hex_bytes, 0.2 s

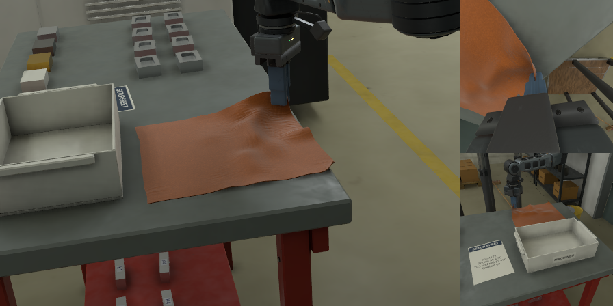R 55 450 1183, -1 100 -1, 44 2 90, 2. Camera 1345, -3 42 91, 100 8 0

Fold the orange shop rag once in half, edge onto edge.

8177DA7947DD8178C5FFF
